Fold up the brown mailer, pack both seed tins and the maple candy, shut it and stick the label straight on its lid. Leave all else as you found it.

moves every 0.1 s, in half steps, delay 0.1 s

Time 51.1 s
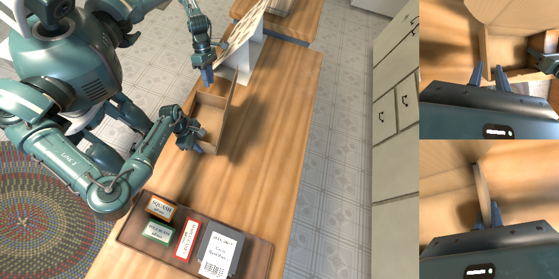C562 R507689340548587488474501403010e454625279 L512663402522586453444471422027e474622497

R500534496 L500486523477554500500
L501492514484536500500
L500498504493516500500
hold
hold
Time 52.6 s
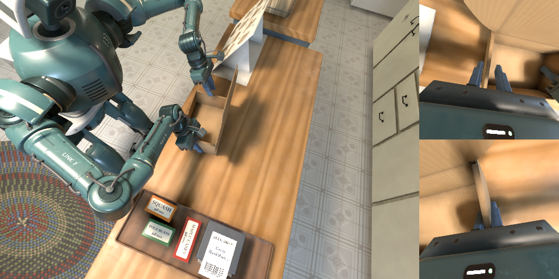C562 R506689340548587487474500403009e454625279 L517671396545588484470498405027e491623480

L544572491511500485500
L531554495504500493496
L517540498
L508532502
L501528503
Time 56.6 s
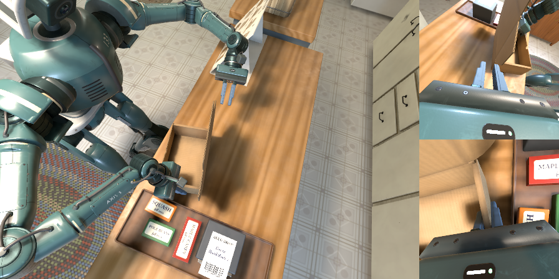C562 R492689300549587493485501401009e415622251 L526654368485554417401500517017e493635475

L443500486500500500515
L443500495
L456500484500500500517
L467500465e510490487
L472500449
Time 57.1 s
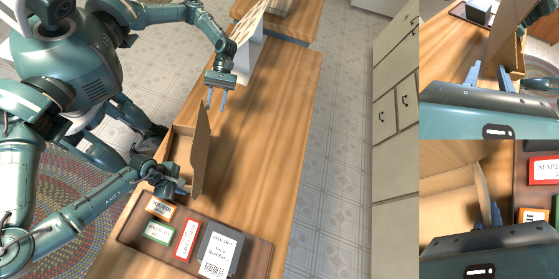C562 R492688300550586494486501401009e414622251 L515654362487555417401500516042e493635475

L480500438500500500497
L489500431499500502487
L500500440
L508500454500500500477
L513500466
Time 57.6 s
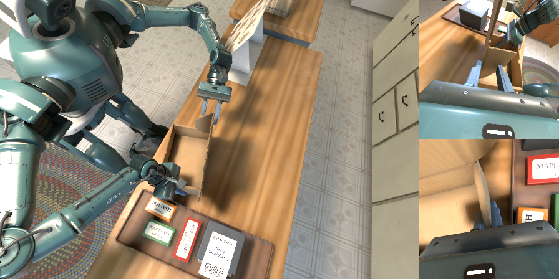C562 R492689299549587493484501401009e415622251 L511654347485554417401499517033e498635464

L511504469
L506504478
hold
hold
L501500498
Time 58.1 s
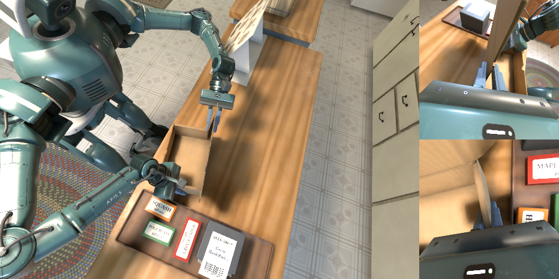C562 R492689299549587493484501401009e415622251 L513654341486555418401500517013e501635458

hold
L501500498500500500511
L502500501
L501498503500500500524
L497498512
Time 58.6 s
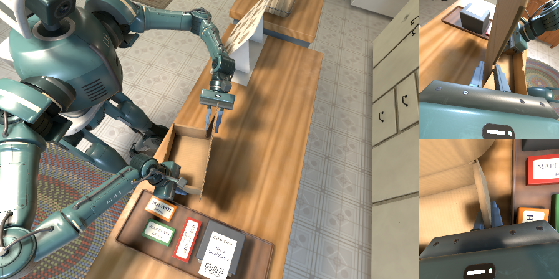C562 R492689300549587493484501401009e415622251 L513654341486555418401500517027e501635458

L493498524500498500520
L493500535
L497500542500500500511
L498492559
R500500500500500500521 L499484578500500500492e468488567
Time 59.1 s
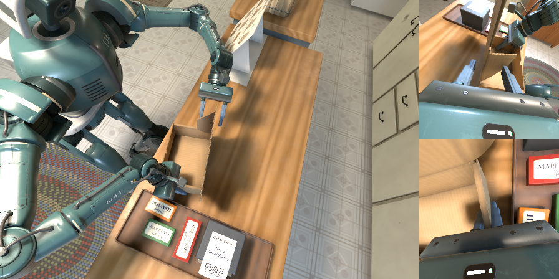C562 R492689300549587493485501401009e415622251 L512654349486555417401500517058e498635464

L478490570e465486570
R500498500 L448502546e467494553
R498498499 L449508521e477496535
L474504508e490500513
R498498499 Le499500502
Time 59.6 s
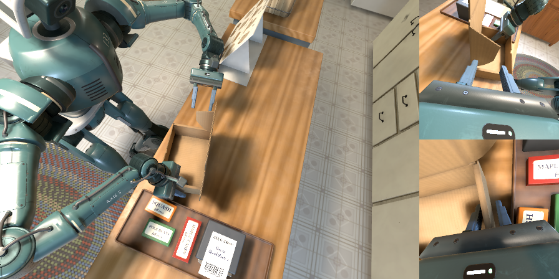C562 R492688300549587493485501401030e415621251 L504653363487555417401500516050e491633479

hold
hold
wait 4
L498498499
hold
hold
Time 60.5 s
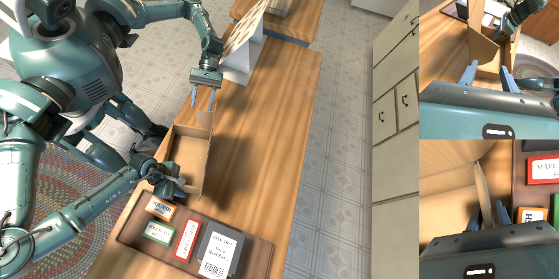C562 R492688300549587493485501401030e415621251 L504653362486555417401500516050e490633479

hold
R485462503505500503500 L469508501513500498497
R468424503510500506500 L436514498527502497500
R462402501517500507500 L412522493538502494495
R469408498522496510500 L407530486543500493492
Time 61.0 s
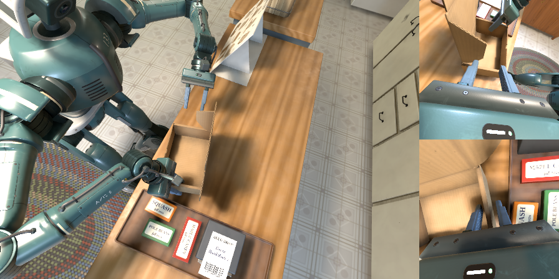C562 R488678300547588497484505401030e411619250 L495654362487565425401499517043e492631478

R479428484526480510500 L420540466543498493500
R491448467530462508497 L439548449538498494496e553472383
R496468454530448504500 L459550442525500496500
R497474452532440497500 L472550445517500498500
R496476451532434493500 L482556451510500499500
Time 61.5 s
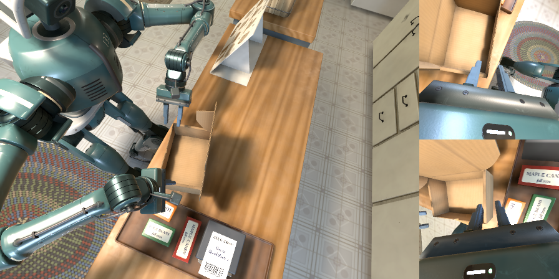C562 R484662293538587531511529405027e395616248 L478666352491585448401500517035e503624454

R498476451529430486496 L489562455503500499494
R506478457523432476500 L493564464
R516480468519436467500 L495558469499500502493
R530482471515440458500e548506505 L498540480500500500500
R546484471514440452496e567506508 L500522488500500500479
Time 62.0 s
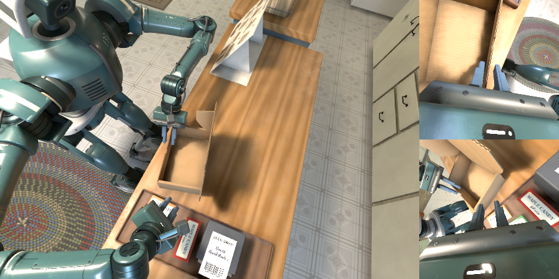C562 R486656281524571566567538436023e397620248 L476681341491587451401500517022e505631440

R556486475513440450500e586510515 L500508496
R561490475511442449497
R554492478509452457500
R541494484505466468500
R524496491502482480500
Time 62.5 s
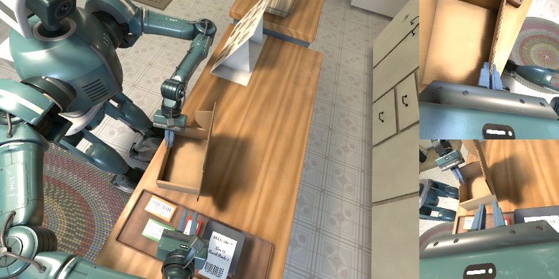C562 R500653275514556582598506479016e419623253 L476683340491587451401500517003e505633438

R509498496501494491500
hold
hold
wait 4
R499498497
hold
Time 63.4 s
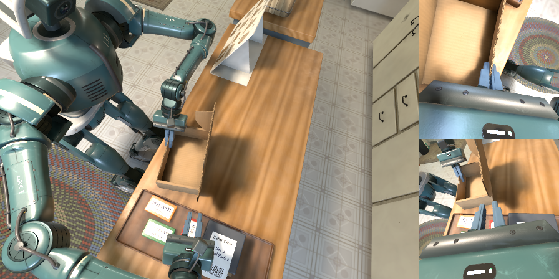C562 R502653274513555583599500484016e425624255 L476683340491587451401500517002e505633438

R500500500
hold
R511500502
R541500501
R571500501500502500500
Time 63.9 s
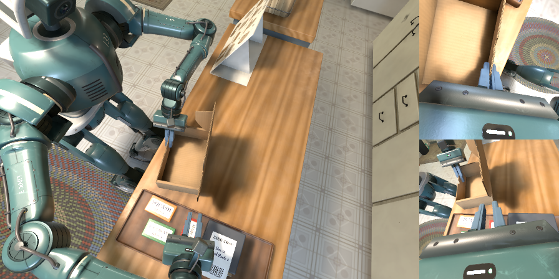C562 R502653274513555583599500484016e426623255 L476683340491587451401500517002e505633438

R567500525
R537500556e515494511
R505500563
R480500546500500500507
R459500527
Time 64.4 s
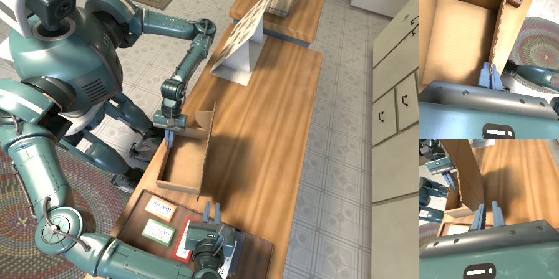C562 R514652282513555583599500484016e436623261 L476683340491587451401499517002e505633438

R445500519500502500514
R449498521
R465498528500500500516
R483500541
R491502555
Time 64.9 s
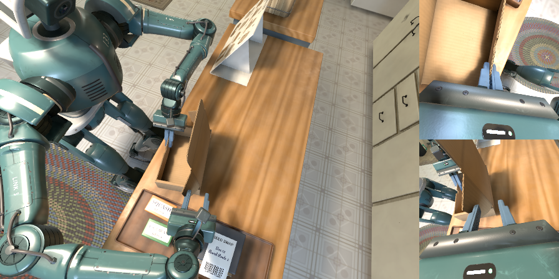C562 R503652289515555582598500483044e421624253 L475683341492586450401500517002e504633439

R501500563502498501496e500494500
R511500564500500500485
R520498558
R522500542500500500475
R521502531
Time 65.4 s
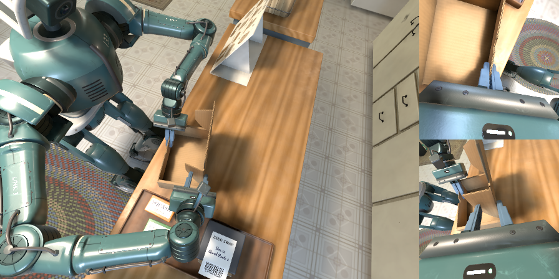C562 R504652303514555582599500483033e422623254 L476683341492586450401500515003e505634439

R519504527
R513504521
hold
R503502502
hold
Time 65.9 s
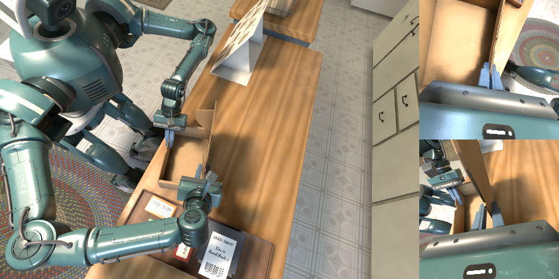C562 R508653309513555582599501484013e426624256 L476683341492587451401500515003e505634439

hold
hold
hold
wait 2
R500500500500500500511
hold
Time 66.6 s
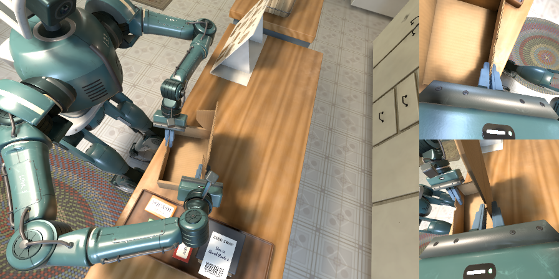C562 R508653309513555582599501484013e426624256 L476683341492587451401500516003e505633438

R499498497501500498522
R496498491
R488498481500500500519
R483498469
R481500461500502500512
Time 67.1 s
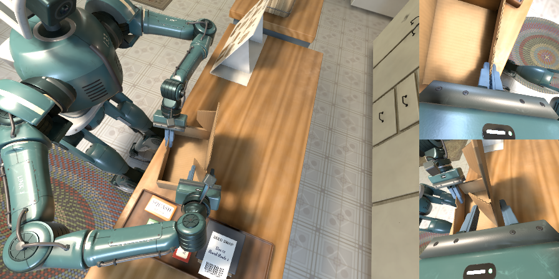C562 R506653306513555583599500484051e425624255 L476683340492587451401500516002e505633438

R481494445e478496490
R477486427e478488490 L500500500500500500527
R475482419
R472486424 L501498503
R480490447 L501496503
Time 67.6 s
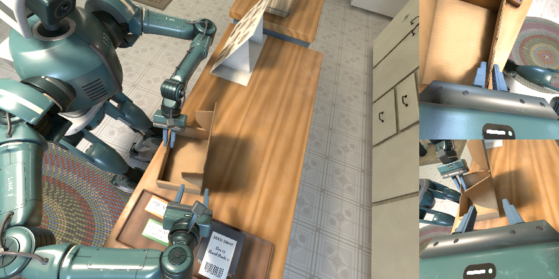C562 R500650289514555583599500483058e419623253 L475683341491587451401500517019e505633438

R491496476 L501494503
R492502493498506508500 L503470515
R486504492493520519500 L505430535e502454536
R474504485487538531500 L510412559
R460506477481552545500e435472485 L515418578
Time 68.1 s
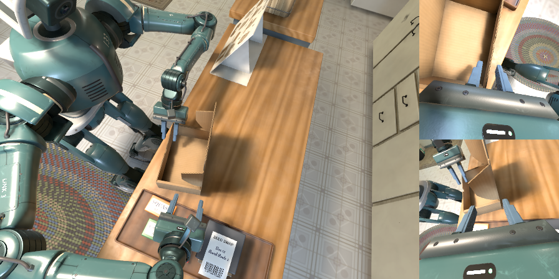C562 R496650283517558579596508474058e415622251 L476673346492587451401500516029e505629442

R453506473476560553500 L521436588
R450510474473562556503 L524450590500500500497
R452514479469552549500 L532462576499494506500
R457516487468536539512 L544470553498482515491
R464524495465512528500 L559476534497464529500
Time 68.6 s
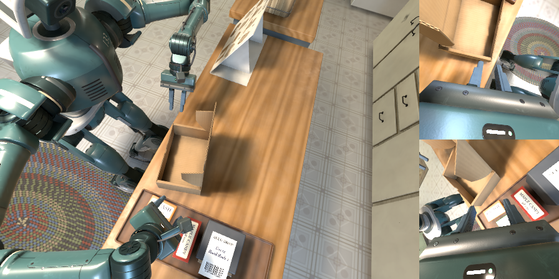C562 R484652278519582553561532428066e400616249 L483658366491586450401497513022e499621466

R469534505464490519514 L570480522494448543495
R474544513462472510500 L579482515492438551500
R478548515460462505514 L579486511492434553484e484506528
R480552514460456502500 L575488506492434553500
R483556518461454500517 L574488503491432552500
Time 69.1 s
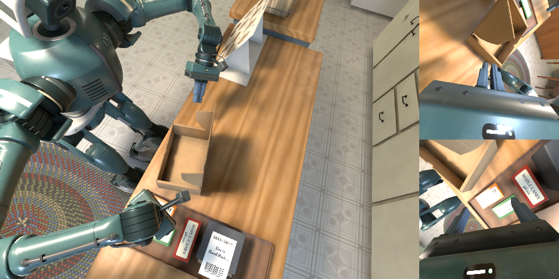C562 R477662280502597523571515431096e402614249 L502654371485578439416458466002e494623476

R486550517466458499500 L563492504493442544500
R489538512476466498500e514496504 L547494502494458534500
R494522506485480498500 L528496500495474520500
hold
hold
